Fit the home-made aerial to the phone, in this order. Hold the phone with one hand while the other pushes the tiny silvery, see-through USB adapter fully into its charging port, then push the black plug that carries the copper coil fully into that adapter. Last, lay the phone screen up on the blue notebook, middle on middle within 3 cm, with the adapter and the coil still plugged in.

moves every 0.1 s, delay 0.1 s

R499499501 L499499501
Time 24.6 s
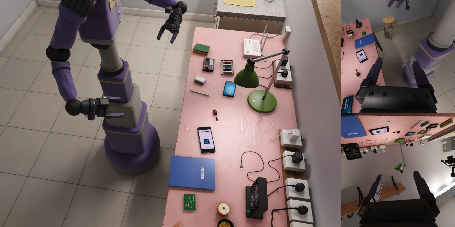C554 R456714413588539529474488596068e397668445 L498704506458543420418520554068e466668558

L500499500500500499500
L504499498500501496500
R499500500 L510498495501502490500
L519495491501503482500
L527492487501504475500e514493497
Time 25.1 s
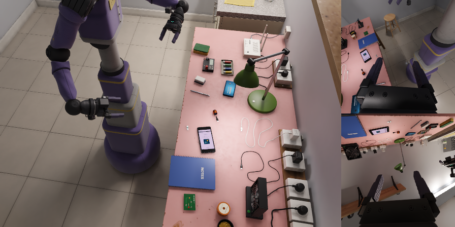C554 R456714413588539529474488596068e397668445 L502703504461548421422528556068e467668558

L535487483501506469500e518490497
L542480480502508462500e521488495
L549470477502510454500e523486493
L555457473501512446500e524482493
L556442469501514439500e526478492
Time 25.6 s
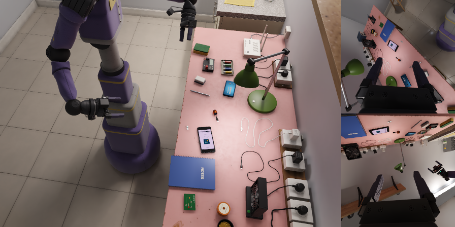C554 R456714413588539529474488596068e397668445 L526692493493568427469568567068e478662555

L553424465502516433500e527473492
L545406461503518427500e527469491
L529390457503520422500e526465491
L508376455504521416500e523461491
L495379461503515417500e518463490
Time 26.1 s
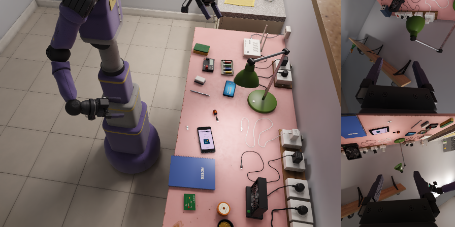C554 R456714413588539529474488596068e397668445 L549642472550539423574527562068e493646550

L492399473499506427500e512473489
L488420482496503437500e508482489
L477433483497505441500e506485489
L462446480501508440500e505485488
L449463477506511441500
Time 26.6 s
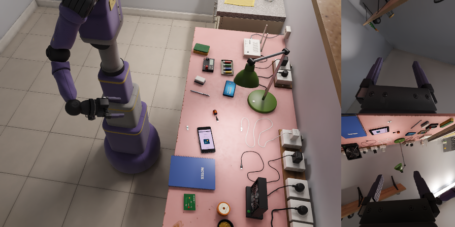C554 R456714413588539529474488596068e397668445 L542594457545470416550430551068e499631545

L443482475511512442500
L443502475516513444500e503485488
L450521477521513447500e502486488
L460537481525512450500e502484487
Re501501500 L474546488528510453500e501485489
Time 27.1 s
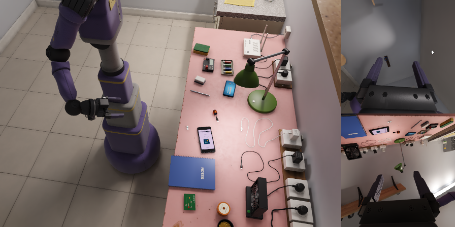C554 R456714413588539529474488596068e397668445 L513594442489481402465409522068e501622539

L488550495530507457500e501486490
L501550502530505461500e500485489
L512546509530502465500e499486492
L519538514528499468500e499486492
L523530517526498472500e499490491
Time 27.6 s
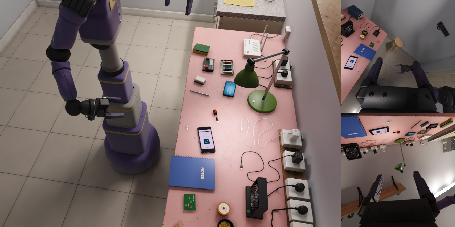C554 R456714413588539529474488596068e397668445 L513621441489548413411457487068e501614535

L525522518523496476500e499492491
L524515518519495480500e499491493
L521510517516495484500e498491496
L517505515513496487500e499494494
L511502511509497491500
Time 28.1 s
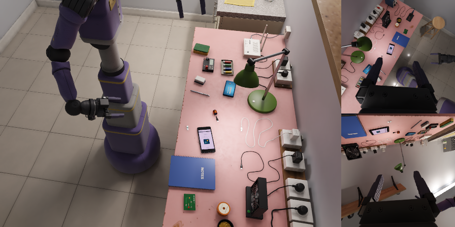C554 R456714413588539529474488596068e397668445 L526631450520576438404502472068e501609532

L506500507504498495500
hold
hold
L498500502500500500500
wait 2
L499499501
R504494500499500500460
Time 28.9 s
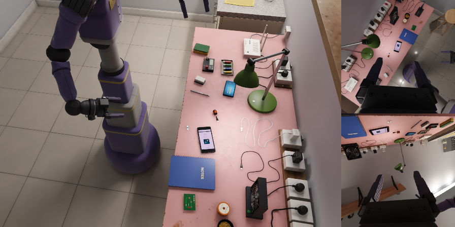C554 R456714413588539529474488596068e397668445 L529631452526578444405510470068e501608531

R516484498499501502460
R526476496499501504462
R531470494498501504500
R535466492498502504500
R539463491498502504500
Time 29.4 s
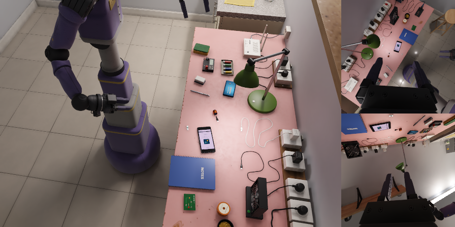C554 R466704411586544527475489596024e396667443 L529631452526578444405510470068e501608531

R541460491497502505500
R543458490497502505500
R545457490497502505500
R547455490497503505500
R547454490497503506500
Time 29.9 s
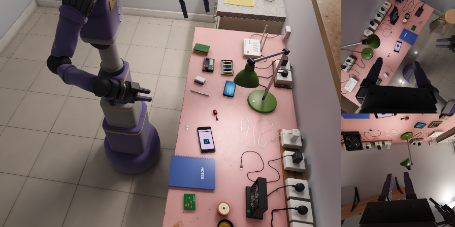C554 R490683405582553522479491597024e405665425 L529631452526578444405510470068e501608531

R547454490497502506500
R546455490497502505500
R544456490497503505500
R540457489497503505500e553466479
R538459489497503505500e555470491
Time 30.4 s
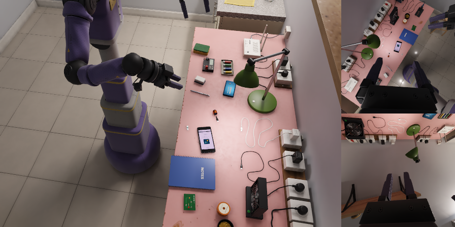C554 R517659399576564516484494599024e431651404 L529631452526578444405510470068e501608532

R537461490497503504500
R535463491497502504500
R533465493497502504500
R529468494497502503500
R525472495498501503500
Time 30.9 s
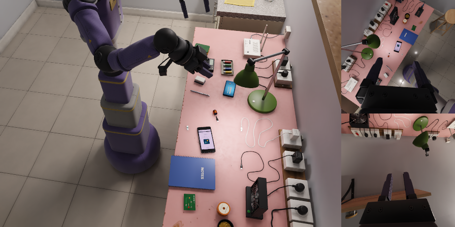C554 R539639394570571510489498599024e459634405 L529631452526578444405510470068e501608532

R520477497498501502500
R513483499498501502500
R504491500
hold
R497499502
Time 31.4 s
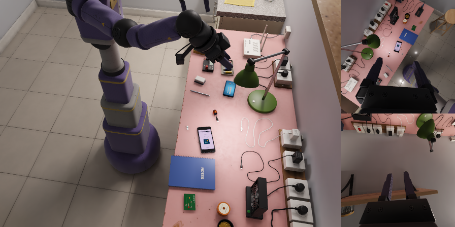C554 R549629391566575507490500599024e472618412 L529631452526578444405510470068e501608532

hold
hold
hold
hold
R497500503 L498500502
R496503503e503502503 L498503502e500505496
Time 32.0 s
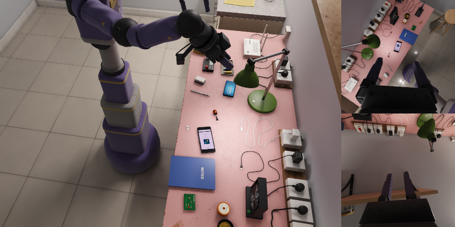C554 R549629391566574507490500600024e472618413 L529631452526578444405510470068e501608532

R496507503e503507503 L498507502e500510496
R497510503e504510503 L498509502e501513495
R497512503e504511504 L498512502e501515496
R497516504e504515504 L498516502e501518496
R497519504e504518503 L498518502e501520496
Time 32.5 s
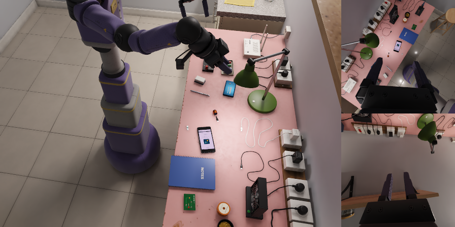C554 R549635391567574507490500600024e473623413 L529637452526578444405510470068e501613532

R497521503e503520503 L498521502e501522496
R497523503e503522502 L498524502e501524497
R497525503e503524502 L498525502e501525497
R497523503e503522503 L499522502e501525496
R497519503e504519503 L499519502e501523496
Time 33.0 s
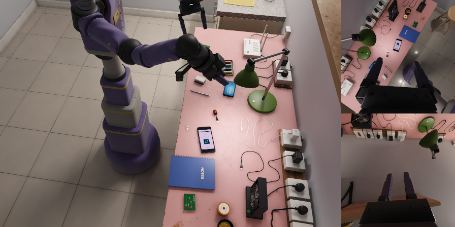C554 R549648391566574507490500600024e473637413 L529650452526578444405510470068e501625532

R497519503e504519503 L498520502e501522496
R497522503e503521502 L498522502e501524497
R497522502e503520502 L498521502e501524496
R498519502e504518502 L498519502e501522496
R498521503e504520502 L498521502e501522497
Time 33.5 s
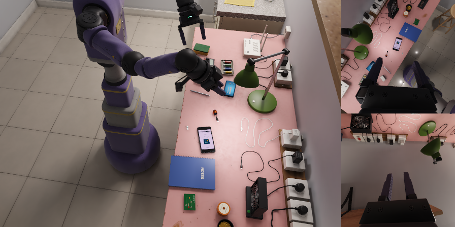C554 R549660391566574507490500600024e474650413 L529662452526578444405510470068e502638532

R497522503e503522502 L499522502e501524497
R497522503e503522502 L499522502e502524496
R498519503e503518502 L498519501e501521496
R498519503e504518502 L498519502e501521496
R497519502e504519502 L498519502e502522497
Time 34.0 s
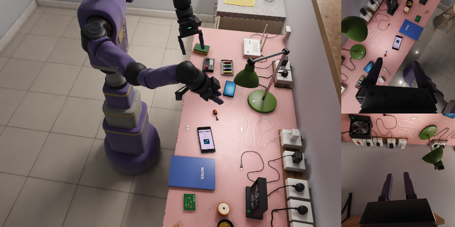C554 R549672391566574507490500600024e475663413 L529674452526578444405510470068e503650532

R497518503e503519502 L499518502e502521496
R498517503e503517501 L499517501e501519496
R498519502e503518501 L498519501500500500500e502521497
R497519502e504519501 L498520502e502522497
R498519503e504519502 L498519502e502521497
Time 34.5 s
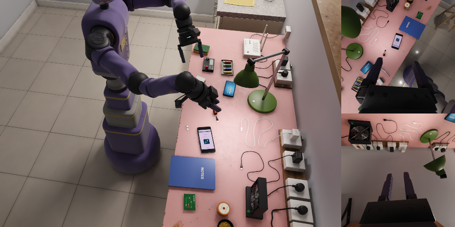C554 R549683391566574507490500600024e476675413 L529685452526578444405510470068e504661532

R498518503e504518502 L499518502e502520497
R497516502e503516501 L499517502e502519497
R498515502e503515501 L498515501e502518497
R498518502e504518501 L498518501e502520497
R498521502e504521501 L498521502e502523497
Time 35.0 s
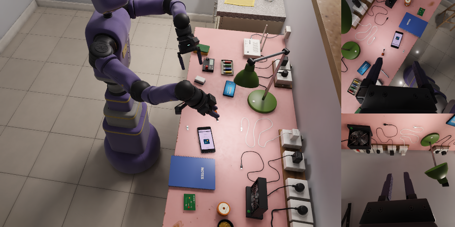C554 R549693391566574507490500600024e477686413 L529695452526578444405510470068e505672532

R498519502e504520501 L499519502e502522497
R498519502e504520501 L499519501e502521497
R498519502e504520501 L498519501e503522497
R498520502e504521501 L498519502e503523497
R498520502e504522501 L499520502e503523498
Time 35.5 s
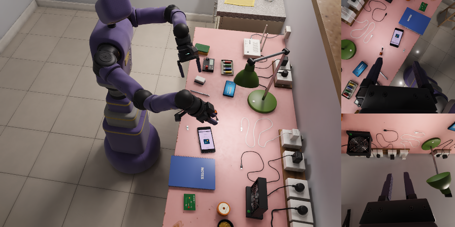C554 R549704391566574507490500600024e478699413 L529707452526578444405510470068e506684532

R498521502e504522501 L499521501e503524498
R498520502e504521501 L498521501e503523497
R498519502e504520501 L498519502e503522498
R498518503e504520501 L499518502e503521498
R498518503e505520501 L499518501e503521497
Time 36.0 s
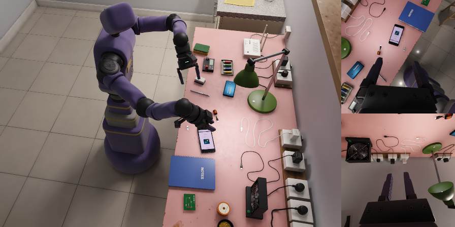C554 R549716391566574507490500600024e479713413 L529718452526578444405510470068e508696532

R498518502e505520501 L498519501e503522497
R498518502e505520501 L498518502e503522498
R498516502e506519502 L499516502e503521498
R498514502e506517502 L499514501e503519497
R498511502e505513501 L498511501e503516497
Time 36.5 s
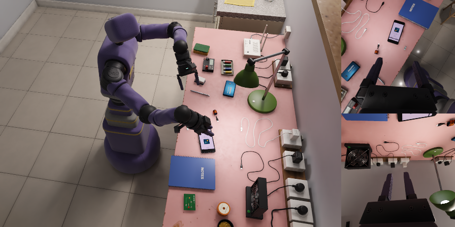C554 R549726391566574507490500600024e481725413 L529728452526578444405510470068e510707532

R498507501e505508502 L498508501e502512497
R498503501e503504502 L498504502e500508498
Re503500502
hold
hold
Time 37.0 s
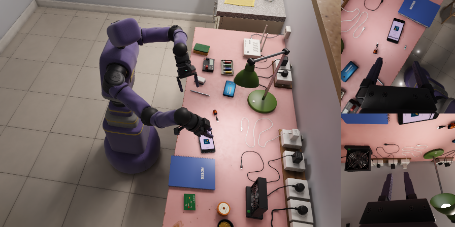C554 R549729391567574507490500600024e483730413 L529731452526578444405510470068e510712532

R499501502 L499501501
R499504502e503504503 L499504501e501506497
R499510502e505510504 L499510501e502513497
R499517502e507517504 L500516501e503520497
R499522502e507523504 L500522501e504524498
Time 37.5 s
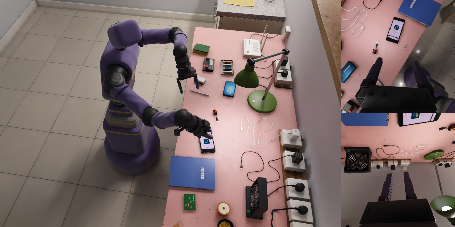C554 R549732391567574507490500600024e484733414 L529734452526578444405510470068e511715532

R499526502e507526504 L499527501e504527498
R498523501e506523503 L498523501e504525498
R498519501e506520502 L499519502e504522498
R499517502e506518502 L499517502e504521498
R499516502e506517502 L499517501500500501500e504520497
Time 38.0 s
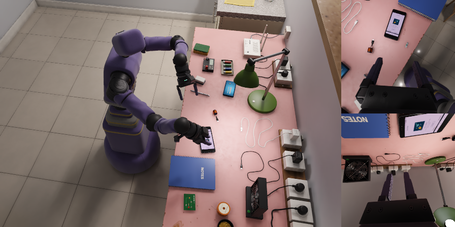C554 R549745391566574507490500600024e487747416 L529747452526578444405510470068e513728532

R499516502e506517501 L499516501e504520497
R499517502e506519501 L499517501e504521498
R499518501e506520502 L498518501e504522498
R498518501e506519502 L498518501e504522498
R498517502e506518502 L499518501e504521498
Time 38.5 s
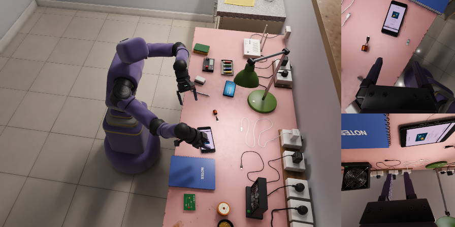C554 R549756391566574507490500600024e489758417 L529757452526579444405510470068e515739531

R499515502e506517502 L499516501e504519498
R499514501e507517501 L499515501e504519498
R498515501e508518502 L498516501500500499500e505521498
R498514502e509517503 L498514501e505521497
R498508502e508511503 L498508501e504516497
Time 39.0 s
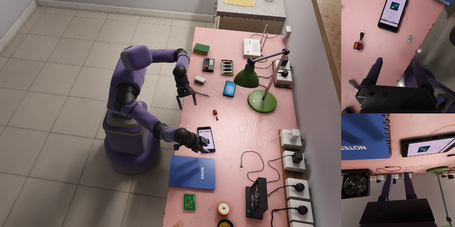C554 R549765391566574507490500600024e493769418 L529767452526579444405510470068e518749531

R498501502
L498499502
hold
hold
hold
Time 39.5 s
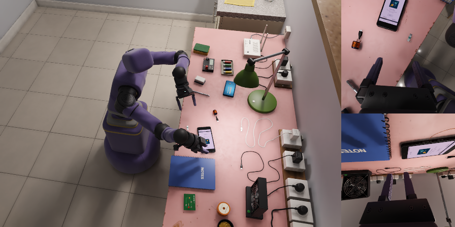C554 R549766391567574507490500600024e495771419 L529768452526579444405510470068e519753530

R506508501500500499476
R513515501
R517518501500501498500
R517519502
R515517502
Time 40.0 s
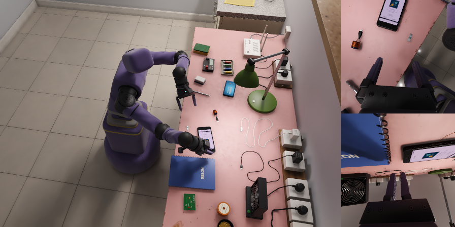C554 R555773391568573507491500600003e495774420 L529768452526579444405510470068e519753530

R512512502499500498500
R506506502
hold
hold
hold
hold
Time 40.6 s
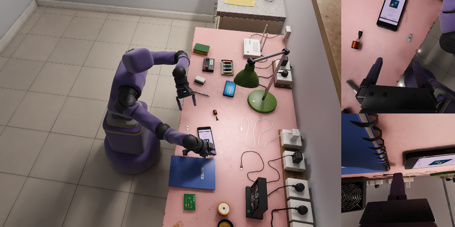C554 R560777392569572506491501600000e495776422 L529768452526579444405510470068e519753530

hold
R498499502
R498498503
hold
R498499501
hold
R499500501
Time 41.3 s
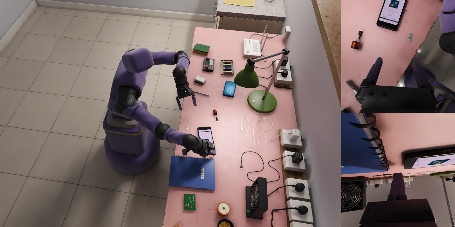C554 R559777392569572506491501600000e495776422 L529768452526579444405510470068e519753530

R499504501
R499509502
R499509502
R498506503
R498502506500501500500
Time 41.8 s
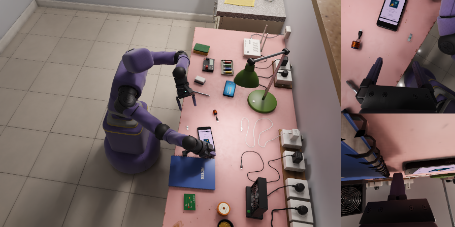C554 R559781392569572506491500600000e495778423 L529768452526579444405510470068e519753530

R498500510
R498499515
R499499518
R499499519
R498499518
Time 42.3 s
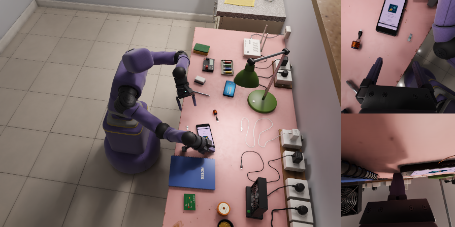C554 R559781399569572505492501600000e495782426 L529768452526579444405510470068e519753530

R498499516
R498499513
R499499508
hold
hold
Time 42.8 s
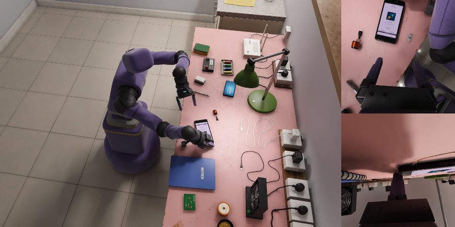C554 R559781405569572505492500600000e495785431 L529768452526579444405510470068e519753530

R498499508
R498499515
R498500519 L501500501
R498500520 L503501502
R499500518 L505501503
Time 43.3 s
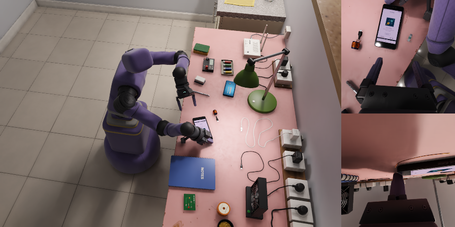C554 R558781411570572505492501600000e496787434 L529768452526579444405510470068e519753530

R499500515 L507501504
R500500511 L509502505501501500500
R500498505500499500500 L510502505
R497490499497496499500 L510502505501500500500
R492480494493493497500 L510502504501500500500
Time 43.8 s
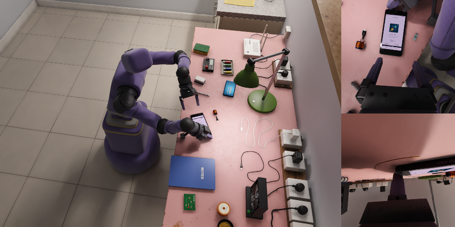C554 R558781416569572506490501600000e496788437 L534770454525579445405510471068e519754532

R487478495489489494500 L508501503
R484480499484485492500 L507500503
R481484502479479490500e488509485 L507500503501501500500
R478487504474474488500e478514475 L506501502
R478490506471472486500e468515467 L505500501
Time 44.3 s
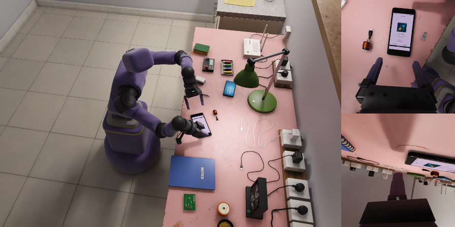C554 R550771414578563507465534587000e494788431 L539771456524580446404510472068e519754532

R478493509470470486500e460512463 L503499499
R480496511471471487500e457507464 L501499493
R482498513473472487500e465505475 L500500487
R485499517474472488500e477505488 L499500483
R487498519475474488500 L499499482
